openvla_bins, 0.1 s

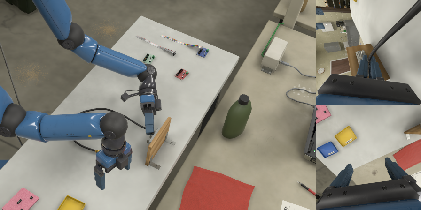R -134 209 1578, -7 69 72, 68 -50 54, 94. L -29 93 1901, 5 94 -33, 10 32 94, 11. Base. Camera 1517, 12 -67 -73

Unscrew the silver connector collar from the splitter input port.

128 128 128 128 128 128 255 128 128 128 128 128 128 70 128 128 128
